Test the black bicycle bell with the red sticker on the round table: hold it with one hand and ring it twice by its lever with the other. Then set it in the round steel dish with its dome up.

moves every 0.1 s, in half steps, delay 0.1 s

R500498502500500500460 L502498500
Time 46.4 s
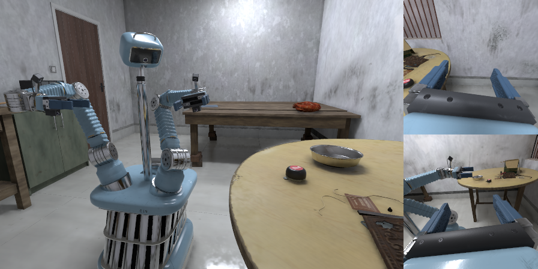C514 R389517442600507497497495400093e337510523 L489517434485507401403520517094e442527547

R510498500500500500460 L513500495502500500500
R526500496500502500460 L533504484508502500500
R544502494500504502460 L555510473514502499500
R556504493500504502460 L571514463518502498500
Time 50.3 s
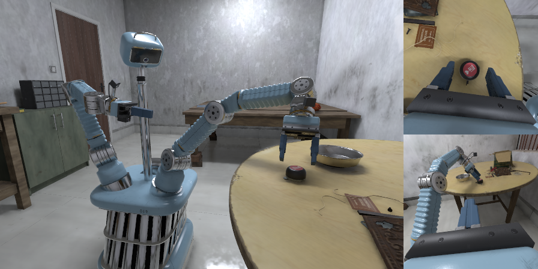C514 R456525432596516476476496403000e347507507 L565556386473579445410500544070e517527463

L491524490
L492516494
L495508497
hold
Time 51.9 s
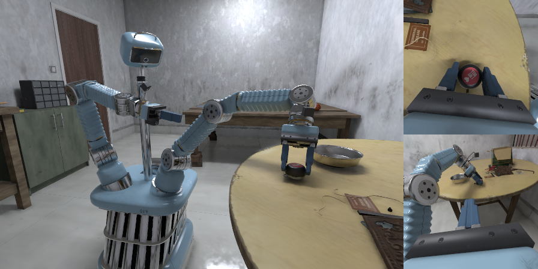C514 R487530429592520467467496406000e364507491 L563556384474579444409498541052e515526463

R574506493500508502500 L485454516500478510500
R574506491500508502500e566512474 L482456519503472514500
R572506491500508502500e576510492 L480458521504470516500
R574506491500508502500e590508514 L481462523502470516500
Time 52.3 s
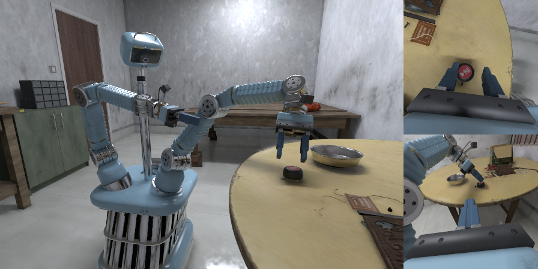C514 R501533428590522463463496407000e378510486 L560549387477577441403490524052e511521468

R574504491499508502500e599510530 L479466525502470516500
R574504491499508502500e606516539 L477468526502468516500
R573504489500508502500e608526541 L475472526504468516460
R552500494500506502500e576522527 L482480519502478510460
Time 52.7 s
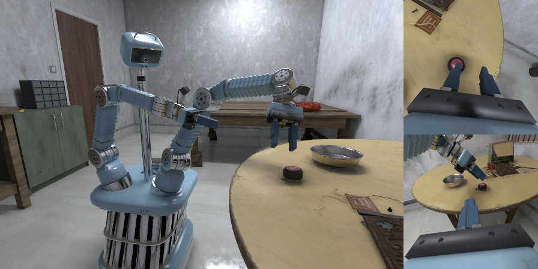C514 R517535425588524458458495409000e399513494 L556543392482576437402478501033e504514477

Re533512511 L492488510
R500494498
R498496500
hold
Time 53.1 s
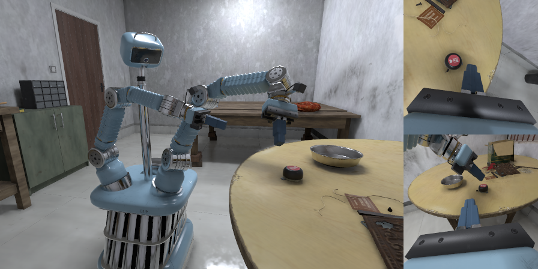C514 R520535425587525457457495410000e403514495 L555542393483576437403476497000e503514479

L500496502500500498540
L506500501499504494540
L516504498498510490540
L524506496498516484540
L528508496497518478540
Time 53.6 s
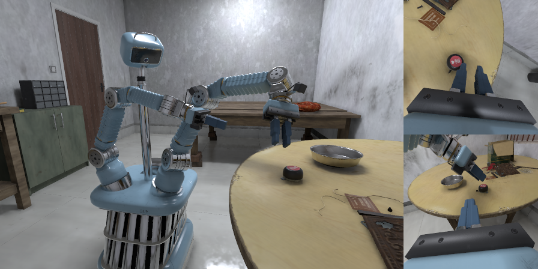C514 R520535425587525457457495410000e403514495 L558543392485576437401483504043e505515477

L528510496497518478540
L523512495495518481536
L517510494496514484500
L511510495498508490500
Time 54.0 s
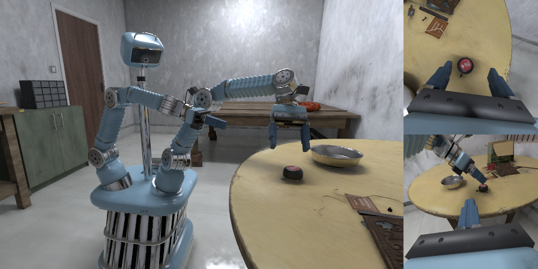C514 R520535425587525457457495410000e403514495 L563546391487577437401496516093e507517474

L505504497499504494500
hold
hold
hold
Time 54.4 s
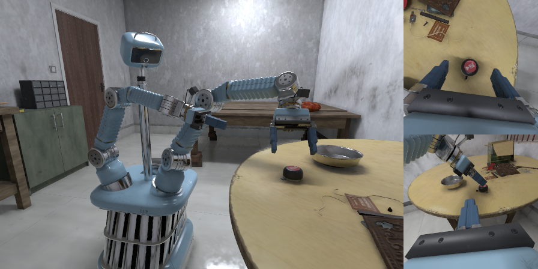C514 R520535425587525457457495410000e403514495 L564547390488577437402500518094e507517474

L497510495500500500476
L495522489
L494534481
L491538479
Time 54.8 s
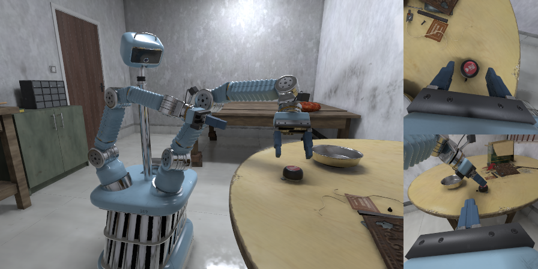C514 R520535425587525457457495410000e403514495 L564552387488577437402500518070e507517473

L493538479
L494532483
L495524489
L496514493
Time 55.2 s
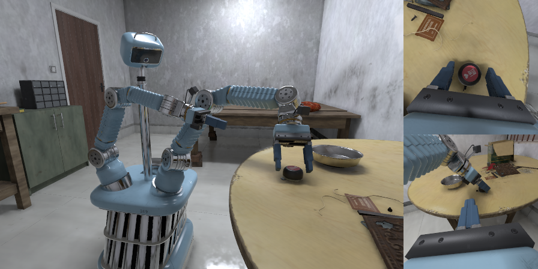C514 R520535425587525457457495410000e403514495 L563560383488577437402500518070e508518472

hold
L498498500
hold
hold
R502498501498500500500 L500496502500500500460
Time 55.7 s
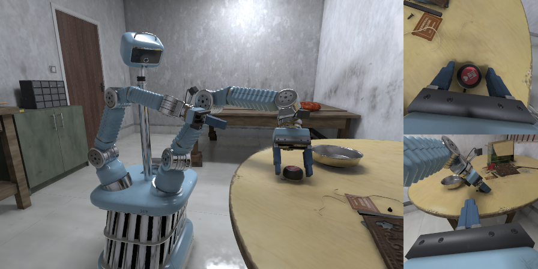C514 R520535425587525457457495410000e403514495 L562561383488577437402500518070e508518471

R506498501496498501500 L500496502500500500460
R510498500493498504500 L500496502500500500460
R512498499493498504500 L499496502500500500460
R515498501491496504500 L499496502500500500490
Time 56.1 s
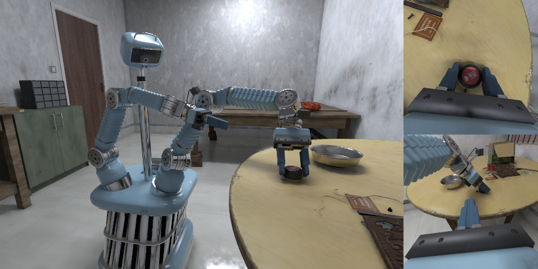C514 R523535424587525457459490409000e406515495 L563561383488577437402500518050e508518471

R512498497490496502500 L499496502500500500490
R512498499490498502500 L499496502500500500490
R512496499490498502500 L499494502
R515496501489496505500 L497484503
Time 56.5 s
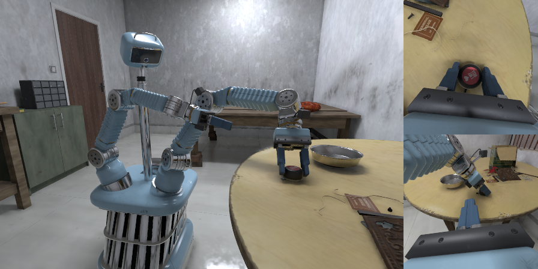C514 R526535424587524458461483410000e408517494 L563561383488577437402500518050e508518471

R512498499489496505500 L497472503
R513498501491498504500 L494462508499494506500
R512498499490498502500 L491458512497488513500
R512498499490496502500 L488454517494480520500
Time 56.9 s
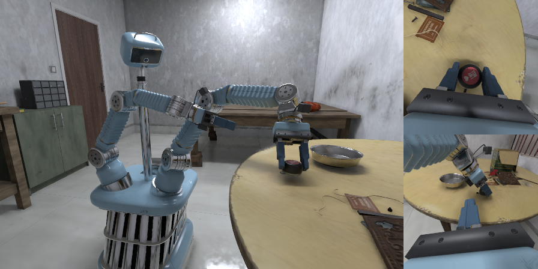C514 R529536423588523458463476410000e411519493 L562555384487576436401495514050e507517472

R510498498491496504500 L484456520495476524500
R512496499489496505500 L481458523494474526500
R513498501489498505500 L481462525494474526500
R512500497490498502500 L482466527494474526500
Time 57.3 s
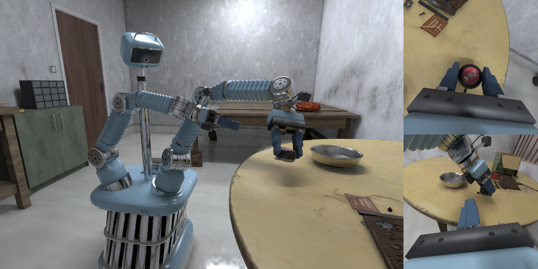C514 R531536422588523458466468411000e414521492 L558547388487571431403478496050e504514479

R512498499490496502500 L480466527494474528500
R512498497491498504500 L480468527496474528500
R512498499491498504500 L480470529496474526500
R514498499491496504500 L479472532494472526500
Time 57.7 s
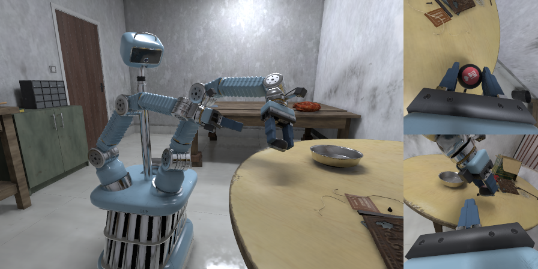C514 R535536422588523458469461413000e417523492 L554541394487565425412458479050e499511487

R512500497490496502500 L477472532494474526500
R514500497490498502500 L479474532495476524500
R512498497492498502500 L480478529497480521500
R510498500494498501500 L483482524497486515500
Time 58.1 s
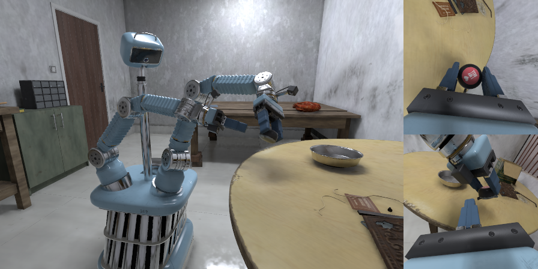C514 R538537421589522459472455415000e419526490 L550536400490560421425443466050e493508496

R508498498 L488486519498490511500
L493490512499494506500
R500498502
hold
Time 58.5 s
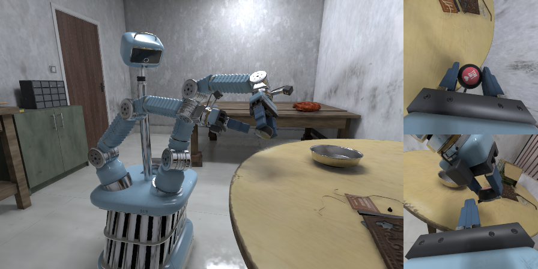C514 R539537420589522459472454416000e421527490 L548535402491559420430439463050e491508499

hold
R513498493
R528500487502500501500
R530504489
R523502495
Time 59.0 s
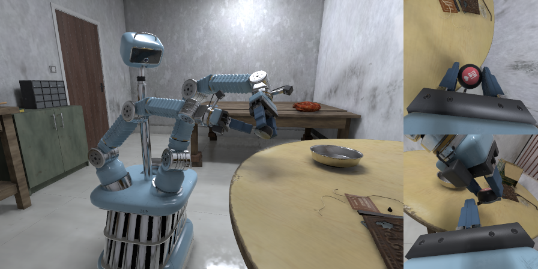C514 R543538418588523459473455415000e427534489 L549535402491559420430439463050e491508499

R514498497
R505496497
R489484488
R474472477
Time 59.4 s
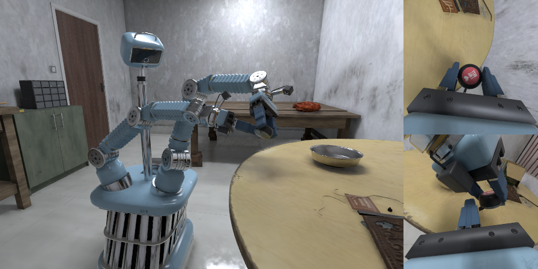C514 R545538417588523459473455415000e429537487 L549535402491559420430439463050e491508499

R471468474
R477472471 L497498505
R489484480
R497494495
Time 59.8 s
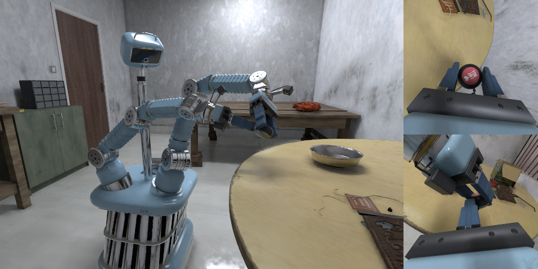C514 R541533412589523460473455415000e427537483 L549535402491559420430439463050e491508499

R504504507
R511514522
R521524530
R525524529
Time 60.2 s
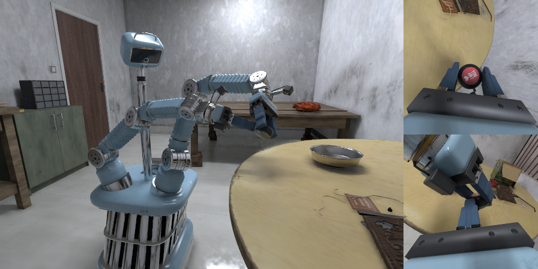C514 R544536415588523459473455415000e428537486 L548535402491559420430439463050e491508499

R517516519
R502502508
R484484493
R473470480
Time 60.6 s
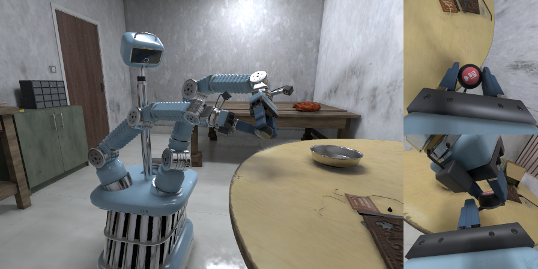C514 R546538417588523459473455415000e429537487 L549535402491559420430439463050e491508499

R473468473
R479472470
R487486480
R494494493
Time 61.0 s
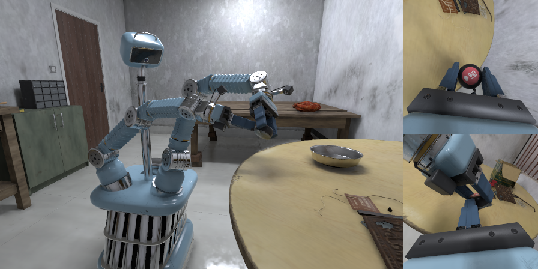C514 R541533412588523460473455415000e427537483 L549535402491559420430439463050e491508499

R502504508
R511514522
R520524532
R518524533
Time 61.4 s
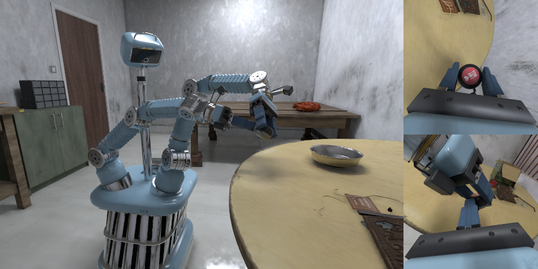C514 R543535414588523459473455415000e428536486 L548535402491559420430439463050e491508499

R492510529
R469494526
R472488519
hold
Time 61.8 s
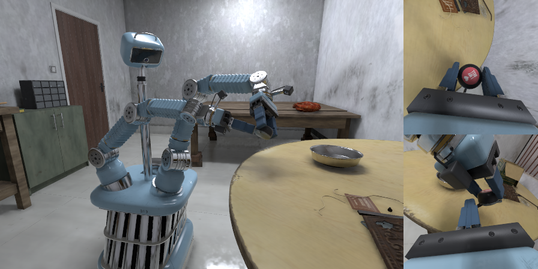C514 R541537419588522459472454415000e423529490 L548535402491559420430439463050e491508499

hold
hold
hold
R467490508 L514500505501498496500
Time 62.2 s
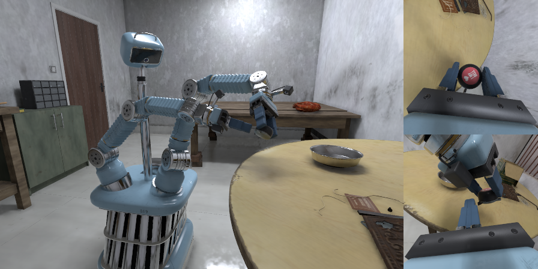C514 R540537420588523459473454415000e423529490 L549535402491559420430439463050e491508499

R435484511 L533504509504496493500
R411478504 L552506512509492488500
R403484490502498500500 L569510515514490482500
R397484473504498499500 L580514516515488478500
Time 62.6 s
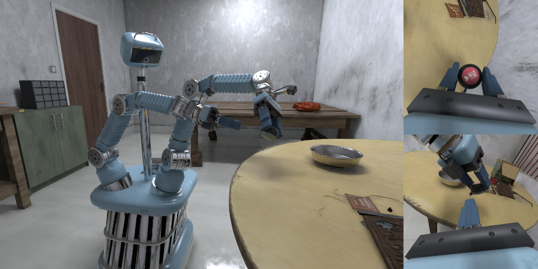C514 R527534420588522459472454415000e405518488 L557537404498563423428446457050e494508495

R395486457504498499500 L587516519517488477500
R399488447504496499500e423486469 L587514519519486475500
R403490438504496499500e436494472 L587514519521486475500
R417492441501496498500e453498476 L585512519521486475500
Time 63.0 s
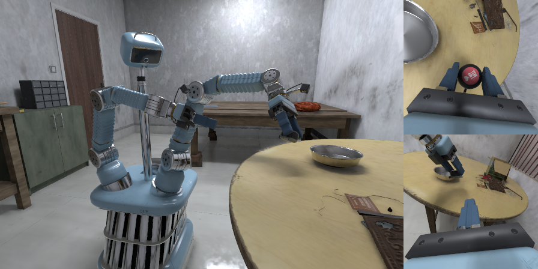C514 R506532411589522461473457414000e388514481 L575541407515572433425465445050e499511488

R428494447501498498500e464502478 L585512521519486475500
R447494459502498500500 L587512521518486473500
R462494470 L589512520519488475500
R480496486 L585510519515488478500
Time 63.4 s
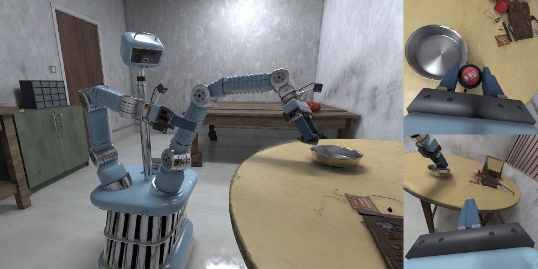C514 R493531400590522463475458413000e382514478 L593544411534577446426487434050e505515480

L576508517512490481500
R499496502 L557504514507494488500
L539504509
L520500506
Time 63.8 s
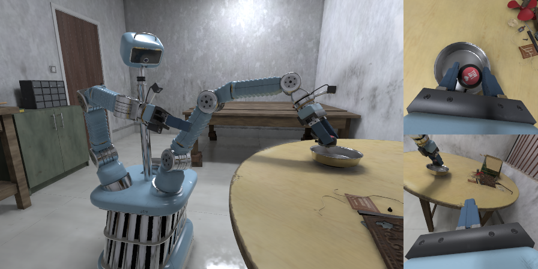C514 R491531399590522463475458413000e382514477 L608547414545577455429500430050e511519474

hold
hold
L499496502
R499498502500500500540 L500498502
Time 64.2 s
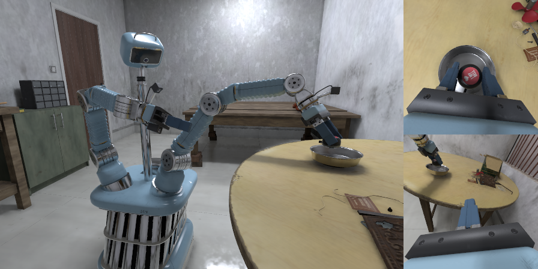C514 R491531399590522463475458413000e382514477 L609547414545577455429500429050e512520474

R499498502500500500540 L506506499
R499496502500500500540 L509518494
R499496502500500500540 L509528494
R499496502500500500540 L507532496
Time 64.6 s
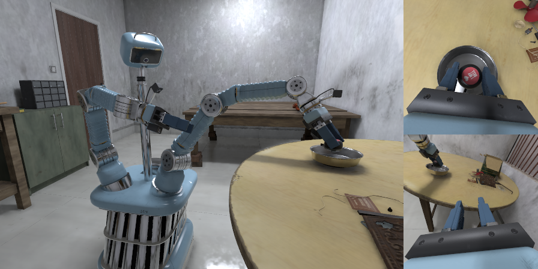C514 R491531399590522463475459413055e382514477 L611552413545577455429500429050e513521473

R499496502500500500540 L503530497
R499496502500500498532 L502524500
L498512500
R499498502500500500500 L499506502
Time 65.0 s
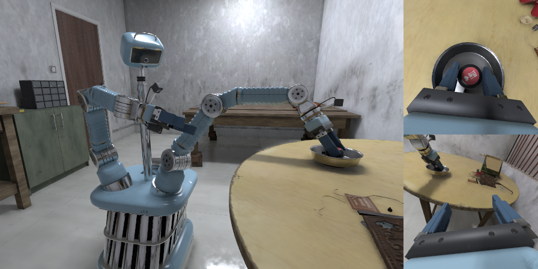C514 R491531399590522463474459413094e381514477 L612557413545577455429500429050e513521473

R499498502
L499498502
hold
hold
R499496502 L499498502500500500526
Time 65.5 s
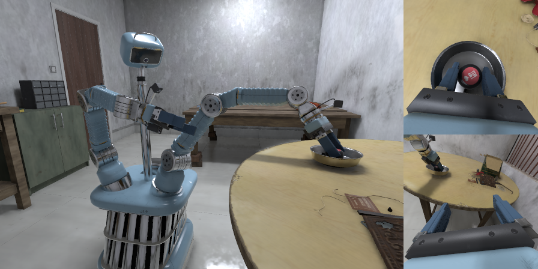C514 R491531399590522463475459412094e382514477 L612558413545577455429500429050e513521473

hold
hold
hold
hold
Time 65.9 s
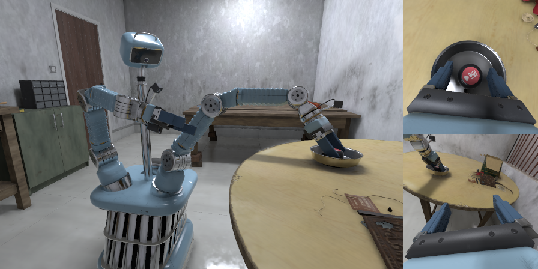C514 R491531399590522463475459412094e382514477 L612558413545577455429500429076e513521473

hold
L499492502
L495484505
L490472511
L483456516
L475442526
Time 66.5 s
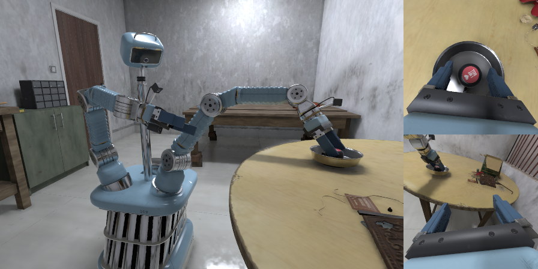C514 R491531399590522463475459412094e382514477 L610553414545577455429500430076e512519474

L465428537
L455424545
L451426553
L451436553
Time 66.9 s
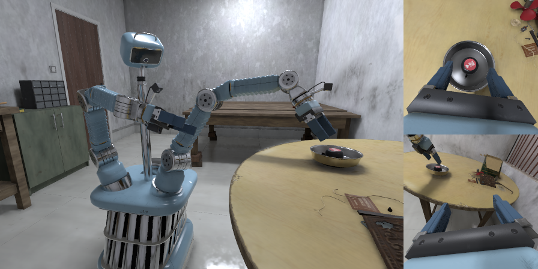C514 R491531399590522463475459412094e382514477 L603540421545577454429500429076e505514482

L452446548
L460458540
L470470532
L482480521
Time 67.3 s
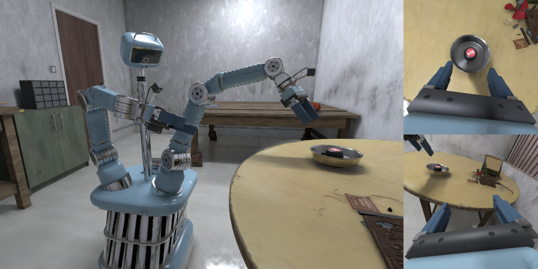C514 R491531399590522463475459412094e382514477 L594530431546577454429500429076e498510490

hold
L497496503
hold
hold
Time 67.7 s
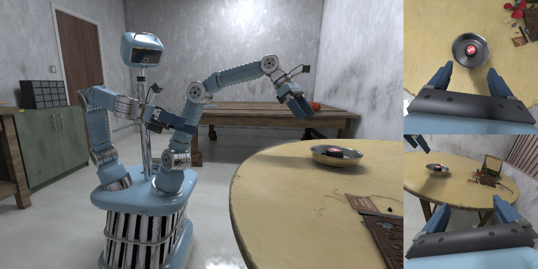C514 R491531399590522463475459412094e382514477 L593529432545577455429500429076e497510491

hold
hold
hold
hold
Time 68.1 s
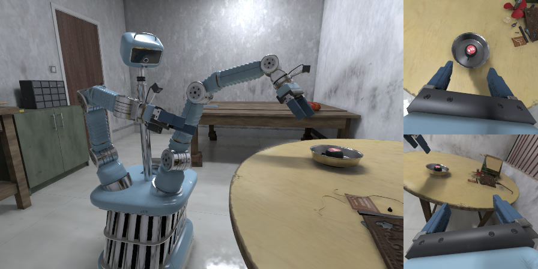C514 R491531399590522463475459412094e382514477 L593529432545577455429500429076e497510491

hold
hold
